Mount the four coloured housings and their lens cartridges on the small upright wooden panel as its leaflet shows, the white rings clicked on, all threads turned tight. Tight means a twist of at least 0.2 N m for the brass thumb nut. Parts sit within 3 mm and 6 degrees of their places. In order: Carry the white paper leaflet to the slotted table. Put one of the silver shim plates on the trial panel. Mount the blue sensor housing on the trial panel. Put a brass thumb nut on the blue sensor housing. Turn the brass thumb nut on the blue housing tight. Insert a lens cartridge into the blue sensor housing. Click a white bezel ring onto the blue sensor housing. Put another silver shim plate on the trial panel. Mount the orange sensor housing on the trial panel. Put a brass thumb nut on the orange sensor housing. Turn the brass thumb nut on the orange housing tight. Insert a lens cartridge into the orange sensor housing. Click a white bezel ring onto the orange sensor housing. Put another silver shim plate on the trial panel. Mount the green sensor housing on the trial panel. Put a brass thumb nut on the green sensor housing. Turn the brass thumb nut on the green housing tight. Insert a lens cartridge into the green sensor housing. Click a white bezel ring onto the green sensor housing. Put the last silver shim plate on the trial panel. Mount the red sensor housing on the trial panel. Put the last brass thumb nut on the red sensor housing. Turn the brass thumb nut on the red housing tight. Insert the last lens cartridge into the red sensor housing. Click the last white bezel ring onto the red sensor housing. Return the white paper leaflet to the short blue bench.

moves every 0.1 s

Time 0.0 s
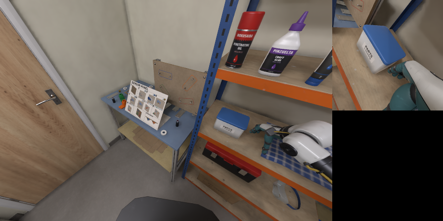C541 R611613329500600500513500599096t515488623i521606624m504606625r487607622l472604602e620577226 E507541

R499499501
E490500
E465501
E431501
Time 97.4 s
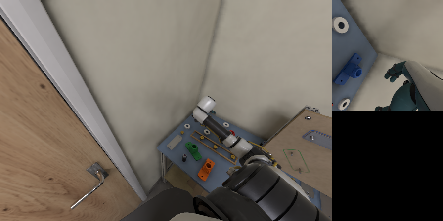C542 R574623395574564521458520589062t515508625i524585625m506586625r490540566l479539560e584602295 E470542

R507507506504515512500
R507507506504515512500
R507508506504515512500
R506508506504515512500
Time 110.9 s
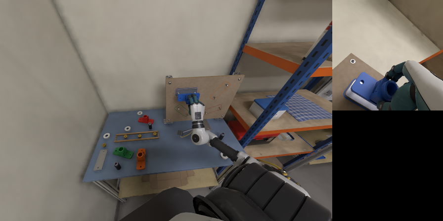C542 R533594386490500599499400500038t516520624i524572625m505573625r490543556l478542551e590605279 E470542

R497500518
hold
hold
hold
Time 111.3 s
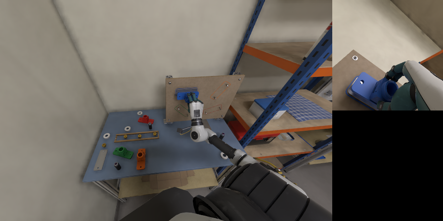C542 R533594389489500599499400500038t516520624i524572625m505573625r490543556l478542551e587606282 E470542

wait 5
R499498499
hold
R500498499
hold
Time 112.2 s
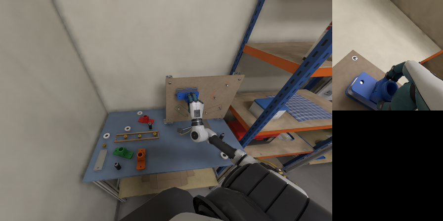C542 R533594389489500599499400500038t516520624i524572625m505573625r490543556l478542551e588606282 E470542

R499498499
hold
hold
R498499500501501500500
R498498501
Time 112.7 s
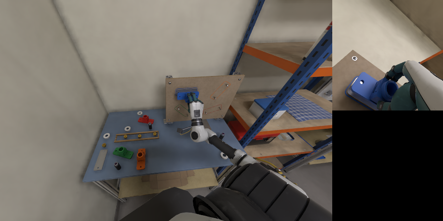C542 R533594389490499600499400499038t516520624i524572625m505573625r490543556l478542551e588606282 E470542

R498498502
R498498502
R498499502
hold
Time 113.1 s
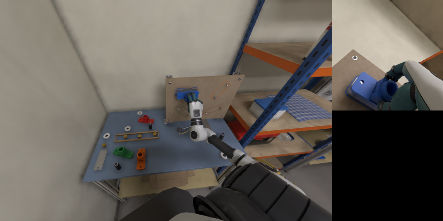C542 R533594390490499600499400499038t516520624i524572625m505573625r490543556l478542551e587607282 E470542

R499498502
R499498503
R499498503
R498499503
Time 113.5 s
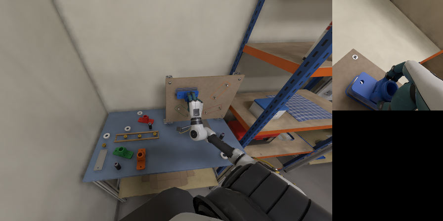C542 R533594391490499600499400499038t516520624i524572625m505573625r490543556l478542551e586607283 E470542

R498499503
R498498503
R499498503
R499498504
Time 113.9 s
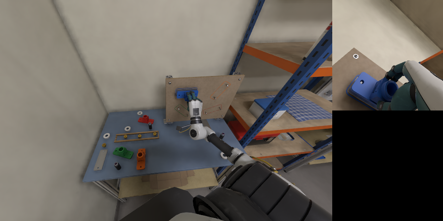C542 R532594392490499600499400499038t516520624i524573625m505573625r490543556l478542551e585608283 E470542

R498498505
R498498505
R498499505
R499498505
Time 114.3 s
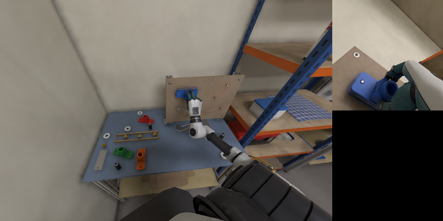C542 R532594395490499600499400499038t516520624i524573625m505573625r490543556l478542551e584608285 E470542

R498498506
R498498506
R498499506
R499498504
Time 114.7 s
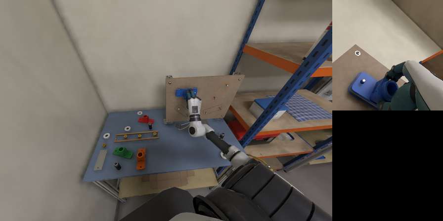C542 R532594397490499600499400499038t515520624i524573625m505573625r490543556l478542551e582609286 E470542

hold
Rt501534489i498482495m501484494
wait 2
R499499500
hold
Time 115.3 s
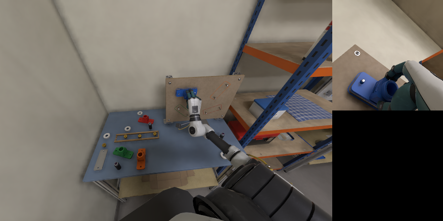C542 R532594397490499600499400499038t515520624i524572625m507572625r490543556l478542551e582609287 E470542

hold
hold
R499499500500500500500
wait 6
Rt502534489
Rt502528492i498486497m499487496
Rt500511498i499495499m499495499
Rt500499500i500501500m500501500
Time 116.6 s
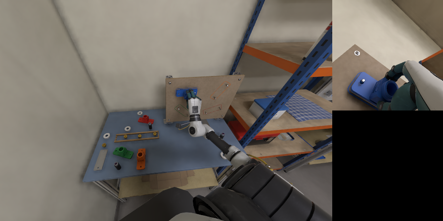C542 R532594397490499600500400499039t516519624i524573625m506573625r490543556l478542551e582609286 E470542

Rt500497500i500503500m501503500
Rt500496500i500504500m501504500
Rt500487500i500513500m500513500r500499502l500499501
Rt499490500i500510500m499510500r500498506l501498505
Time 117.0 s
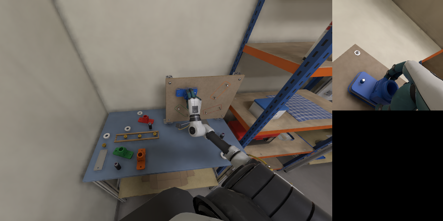C542 R532594397490499600500400499051t516513624i524579625m507579625r490543556l478542551e582609286 E470542

Rt499494500r500498504l501498504
Rr500497504l501498504
Rt500501500r500498504l500499504
R499498499l500500504
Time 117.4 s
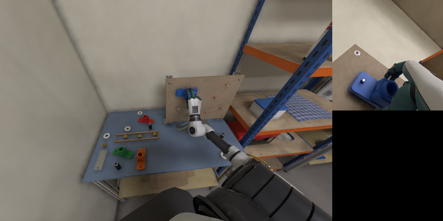C542 R532594397490499600500400499063t515507624i524586625m506586625r490539563l478539557e582609286 E470542

R499498497
R499499493r500501502
R500499485
R501498477
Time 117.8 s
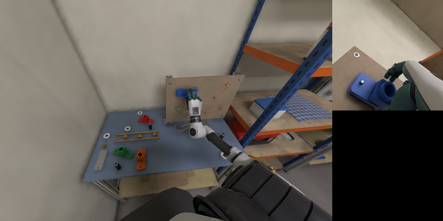C542 R532594393490499600500400499063t515508624i524586625m506586625r490540565l478539559e584608285 E470542

R502498471
R503498470
R502499479
R500499491
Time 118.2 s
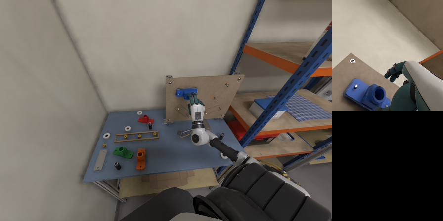C542 R533594384490499600499400499063t515508624i524586625m506586625r490540566l478539559e590605279 E470542

hold
R498499500
hold
Ri499501500m500499500
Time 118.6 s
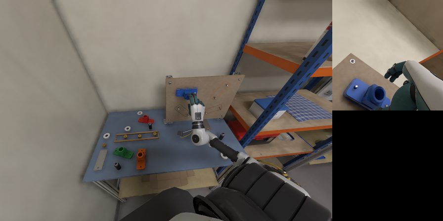C542 R533594384490499600499400499063t515508624i524586625m506586625r490540566l478539559e590605279 E470542

Rt500496501i498505501m499488496
Rt500489501i495512501m498470483
Rt500484499i494514499m499463465
Rt500485498i493513497m501474459
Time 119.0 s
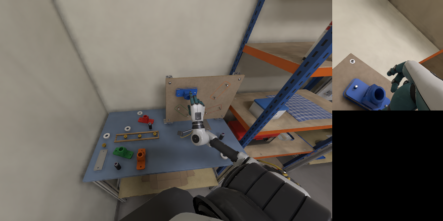C542 R533594384490499600500400499065t515495625i518600626m505550598r490540566l478539559e590605279 E470542

Rm501488472
hold
Rm500499494
Rm500500495
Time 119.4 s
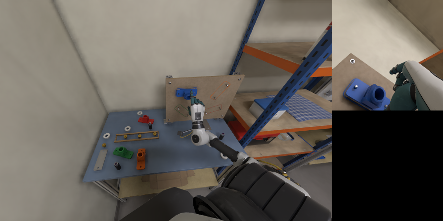C542 R533594384490499600500400499071t515488623i515605624m506543576r490540566l478539559e590605279 E470542

hold
R500499495499502500500t500516502i500482502
R503499487498505502500
R505499484496508505500t500513501i500486501
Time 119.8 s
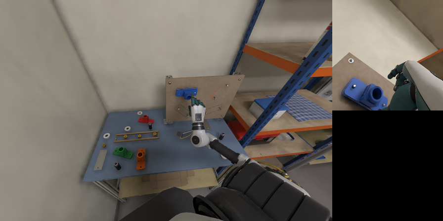C542 R535594381494501600501400501049t515502625i515589626m506544574r490540566l478539559e590605277 E470542

R506499487495511509500t500508500i500489500
R505499493494513512500t500509499i500489500
R504499497493513514500t500509499i500490499
R502500498492512514500t500510500i500495500
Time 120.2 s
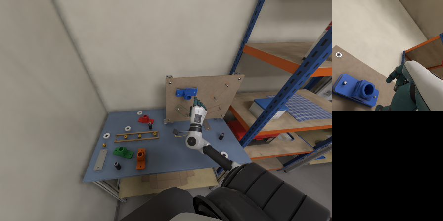C542 R538594378510510599518402508033t515513624i515577625m506543574r490540566l478539559e584613272 E470542

R501501498491512514500t500502500i500496500
R500501499490511514500t501513498i502484497m500500498r500500499l501500499
R499502500489510514500t500503500i500498500m501500500r500500501l501500501
R498504500487509513500t500503500i500498500m500500501r500500501l500500501
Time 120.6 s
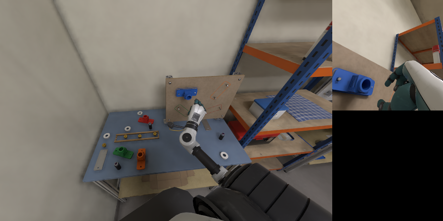C542 R539596378520527594538409518021t515521624i516569625m506543573r490540566l479539559e571622269 E470542

R496505501486507512500t500498501i499507501
R494506502484505510500
R491508503483502509500
R488510503481500507500
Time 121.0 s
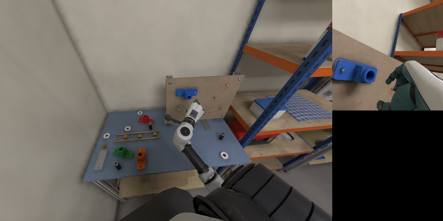C542 R537600379520549585551421534024t515519625i515574625m506543574r490540566l478539560e557627269 E470542

R485511504481497505500
R482511505481494503500
R481512505482492502500
R479513505482490500500
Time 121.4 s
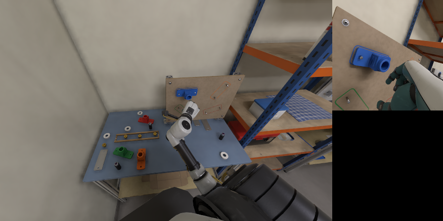C542 R531606380512568572552433554024t515519625i515574625m506543574r490540566l478539560e547629271 E470542

R478514506483489498500
R477514506484488497500
R476514506486486496500
R476514505487485496500
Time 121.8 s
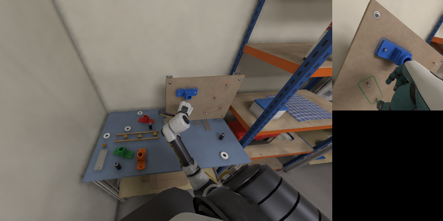C542 R521613382504583556536447576024t515519625i515574625m506543574r490540566l478539560e540629275 E470542

R476513505487485496500
R475513504488485495500
R475514504489484495500
R475514504489483495500
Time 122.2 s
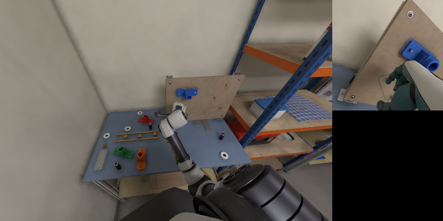C542 R511619384499591542516459590024t515519625i515574625m506543574r490540566l478539560e534628279 E470542

R476513505490483494500
R476513505491483494500
R476514504491483495500
R476514503491482495500
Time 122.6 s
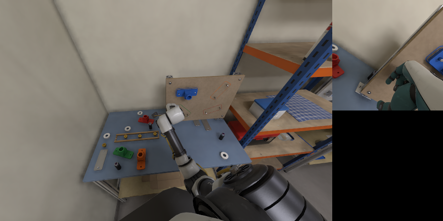C542 R503625385498595531494469595024t515519625i515574625m506543574r490540566l478539560e531627283 E470542

R476513502492482495500
R477513502493482495500
R478513502494482495500
R478513502494481495500
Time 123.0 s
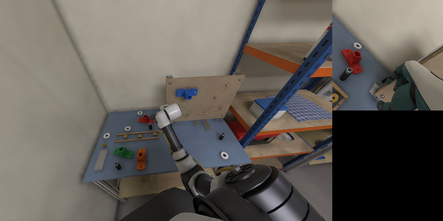C542 R493632386499598520466481592024t515519625i515574625m506543574r490540566l478539560e527625288 E470542

R479513501494481496500
R479512501494481496500
R480512501494481496500
R480512500495481497500
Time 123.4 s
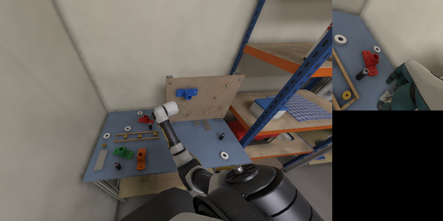C542 R485637387501599511443492582024t515519625i515574625m506543574r490540566l478539560e524622293 E470542

R481513499495480498500
R482513499496480498500
R483512499496480498500
R484512498496481499500
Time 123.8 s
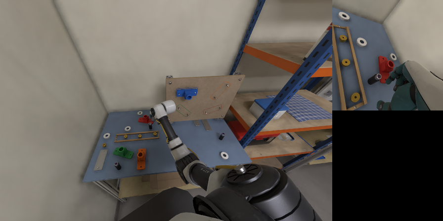C542 R478643386502600505423498563024t515519625i515574625m506543574r490540566l478539560e522619298 E470542

R485512497496481500500
R487512496496480501500
R488512496497480501500
R491508496498484501500
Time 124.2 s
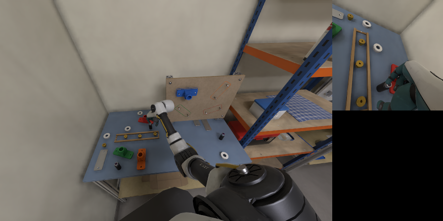C542 R473649385501600501409500541024t515519625i515574625m506543574r490540566l478539560e521616303 E470542

R495504497499491501500
hold
hold
hold
hold
